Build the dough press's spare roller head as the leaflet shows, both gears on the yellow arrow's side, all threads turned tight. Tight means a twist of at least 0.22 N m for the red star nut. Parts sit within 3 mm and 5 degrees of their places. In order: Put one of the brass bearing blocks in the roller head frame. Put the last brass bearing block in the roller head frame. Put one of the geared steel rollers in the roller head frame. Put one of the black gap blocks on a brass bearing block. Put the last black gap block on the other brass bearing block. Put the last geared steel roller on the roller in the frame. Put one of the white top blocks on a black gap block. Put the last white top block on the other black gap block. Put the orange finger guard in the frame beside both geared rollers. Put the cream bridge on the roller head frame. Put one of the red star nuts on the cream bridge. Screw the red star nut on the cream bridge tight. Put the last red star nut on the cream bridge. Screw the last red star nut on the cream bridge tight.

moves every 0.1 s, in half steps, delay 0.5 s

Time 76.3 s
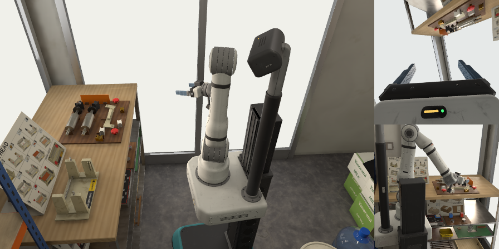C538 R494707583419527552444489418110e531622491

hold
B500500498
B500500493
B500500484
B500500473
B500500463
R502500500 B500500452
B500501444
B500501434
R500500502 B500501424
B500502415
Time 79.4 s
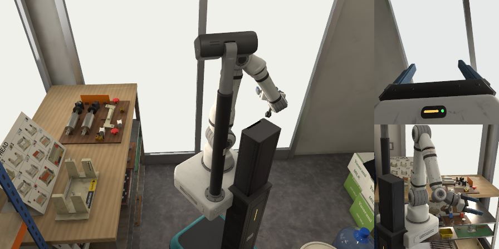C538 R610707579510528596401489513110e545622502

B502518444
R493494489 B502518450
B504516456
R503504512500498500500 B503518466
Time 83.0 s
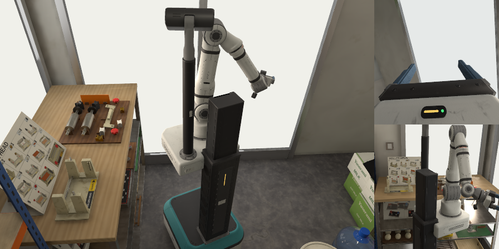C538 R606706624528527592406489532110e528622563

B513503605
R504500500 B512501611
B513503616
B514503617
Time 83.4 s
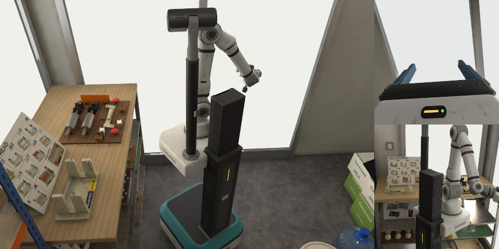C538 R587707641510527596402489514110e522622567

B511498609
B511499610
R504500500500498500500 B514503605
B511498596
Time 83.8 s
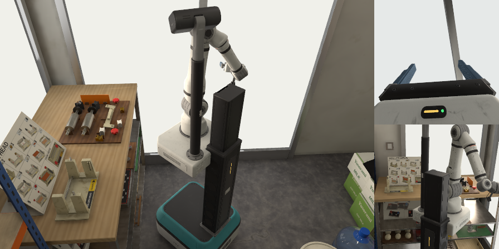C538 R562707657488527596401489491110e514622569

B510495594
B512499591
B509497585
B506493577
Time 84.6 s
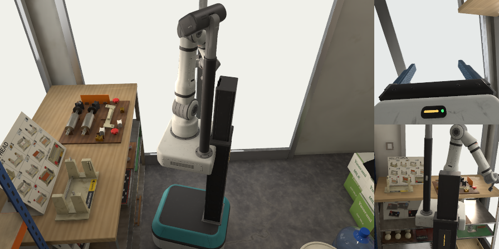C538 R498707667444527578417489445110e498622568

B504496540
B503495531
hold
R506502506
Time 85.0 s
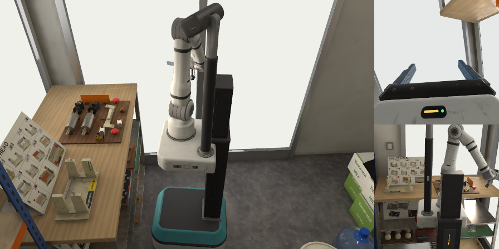C538 R480707665434527570426489434110e494622567

R500500498
hold
hold
hold
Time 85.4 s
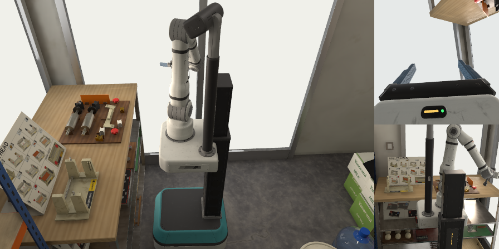C538 R468706661427527563433489427110e493622566

hold
hold
hold
hold
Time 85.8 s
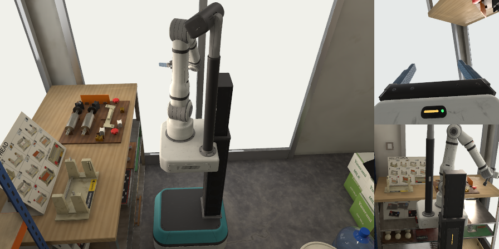C538 R467707661426527562434489426110e492622565

hold
R486498501503494492500 B500500500
R472498502505488482500
R460496503508482474500
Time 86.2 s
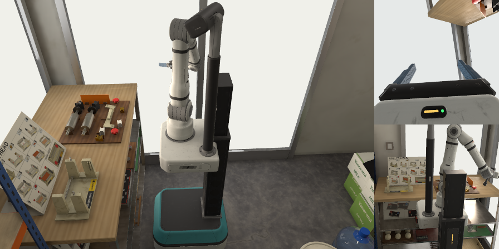C538 R467707661426527562434489426110e492622565

R450496502508476467488
R438498502511468461500
R428500499515462455460
R418508494518456451460
R415514488520452449460
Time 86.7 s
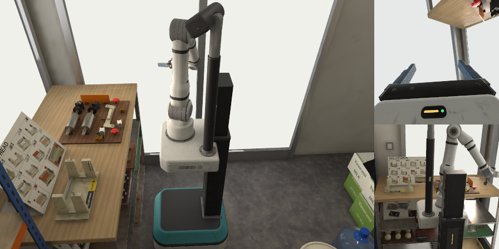C538 R464707661425530559436494423110e492622564

R413524482524450452460
R415530478525448454466
R416536474527446456500
R418540470531444460500
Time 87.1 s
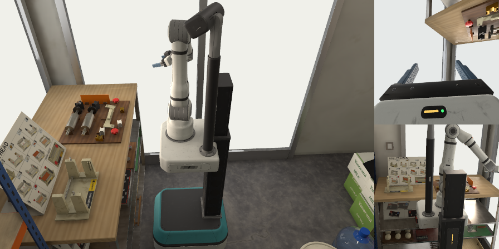C538 R452706662424547546456516412091e490622562

R422548466533444462500
R426556463535444464500
R429564459531442464500
R433568455525442462500
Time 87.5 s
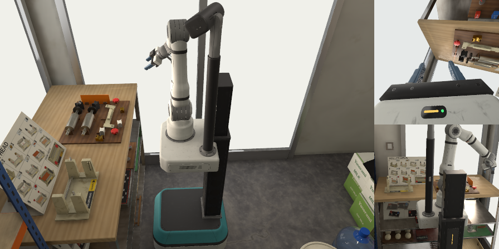C538 R434711658432567530499540408055e489622564

R441572454519442459500
R449578450513440457500
R457584451505442456500
R463586451501444456500
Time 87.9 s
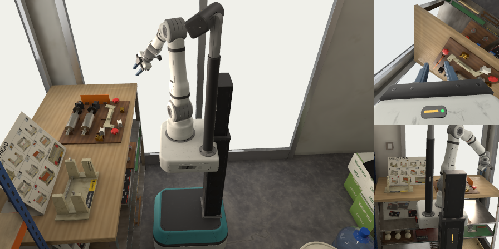C538 R417721652443579522547553429039e484623570

R471582454497448458500
R479574458497454462500
R484562467496462468500
R488554473496470476500
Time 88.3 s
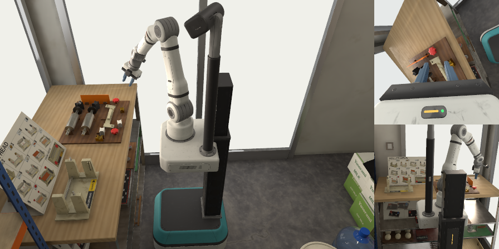C538 R404736642461591513584541465039e473625578

R493552483497482486500
R498548494498492494500
R500530498
hold
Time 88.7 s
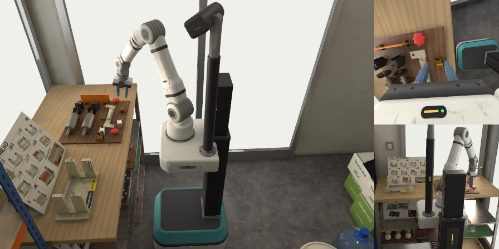C538 R397753633488599503599512501039e456632587

hold
hold
hold
hold
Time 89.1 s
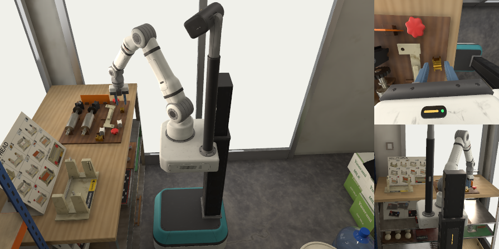C538 R396765629500600500599500515039e446638591

hold
R502502500
R502506500500498500500
R500510500
R500512500500498500500
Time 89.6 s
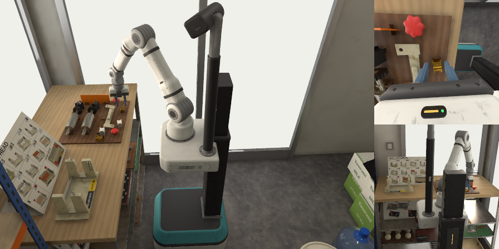C538 R396766629500600500599500515039e445639591

R500512500500498500500
R502512500500498500500
R500510500
R500510500
R500510500
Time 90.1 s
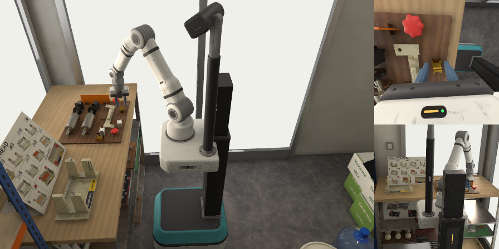C538 R396767629500600500599500516039e445639592

R500512500
R500508500
R500504500
hold
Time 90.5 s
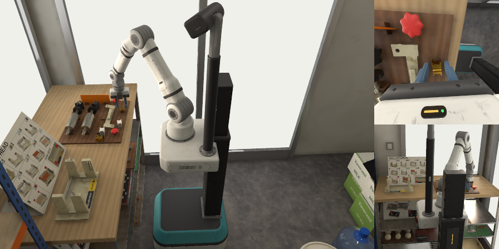C538 R396770629500600500598500518039e443640593

R500500500500500500461
hold
hold
hold
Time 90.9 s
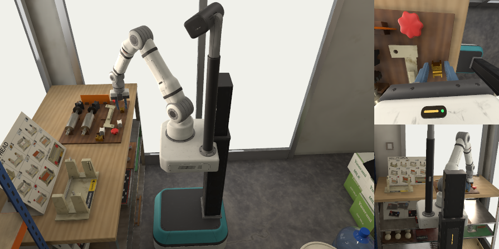C538 R396772629500600500598500518039e442641593

hold
hold
hold
hold
R500470500
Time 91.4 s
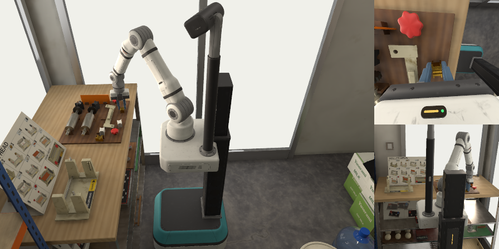C538 R396772629500600500598500518025e442641593

R500440494502498500500
R496422466504492506500
R491424433505484510500
R483428405509476515500
R480432386511472519500
R479436376508470523500
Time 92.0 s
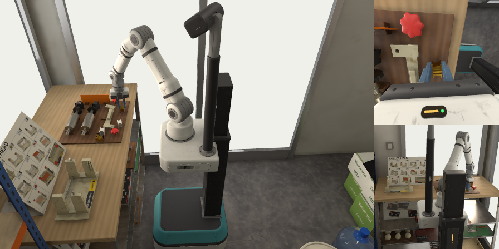C538 R396768629500600500598500518025e443641593

R479440372508468525500
R477446370508466527500
R476448366506464529500
R476450366504462528500
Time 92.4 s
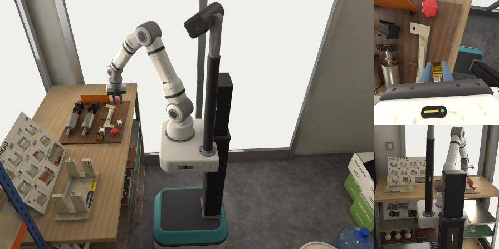C538 R393753614491600505595507531025e454631580

R476452364504462526500
R478458362502462524500
R478462358499462520500
R478466356499462516500
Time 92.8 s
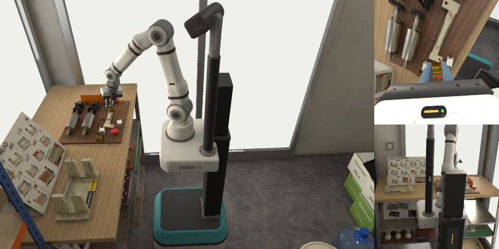C538 R388741587472596508583520553025e470624564

R478468354499462512500
R480474354498464504500
R482478354498466498500
R484484355501466492500
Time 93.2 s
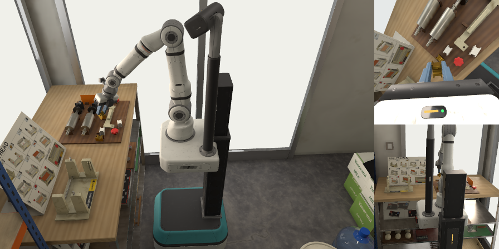C538 R384732558454589501561531573025e482622558

R487488353505466488500
R486492355507470482500
R486498355510472479500
R488504357512474475500
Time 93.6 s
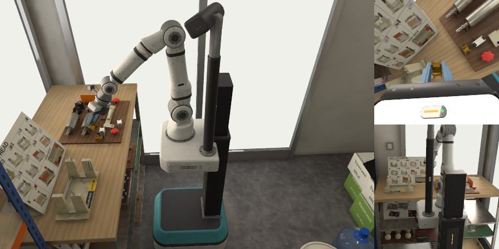C538 R380725529450586488539534586025e483622556

R488506359514474473500
R488510359516476473500
R488516361516478475500
R488522363516480477500
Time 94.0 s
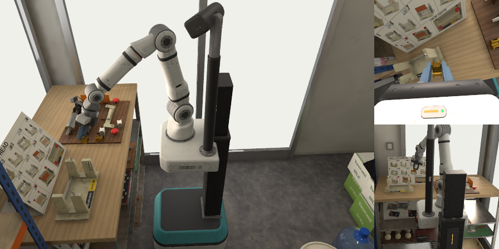C538 R377723499462591482522527594025e472624548

R487524367516482479500
R491528379513486483500
R493532401511488487500
R496540442507492492500
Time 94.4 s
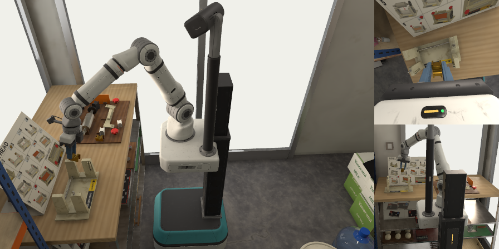C538 R374725470483598488508513599025e455632531

R498544478
R498528498
R500508502
hold
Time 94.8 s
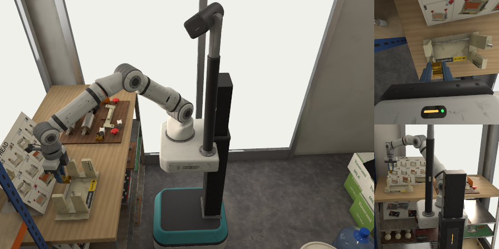C538 R372730443498600499498501600025e440650509

hold
hold
hold
hold
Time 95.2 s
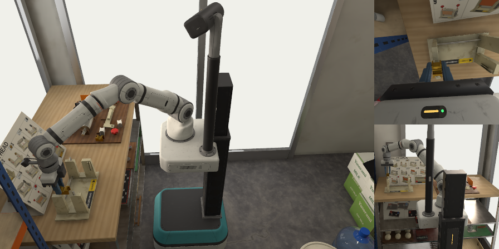C538 R371737438500600500495500600025e435659502

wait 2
R502500500
R504504498500498500500
R504508498
R504510498
R504510498498498502500
R504510498
R502508500
R500510500
